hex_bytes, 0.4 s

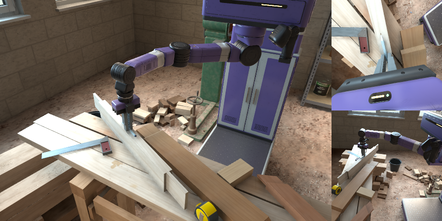R -164 667 902, 0 100 0, 82 0 57, 9. Camera 781, 0 54 84, 100 -1 0

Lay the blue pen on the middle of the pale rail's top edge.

7FE803820800800800C36
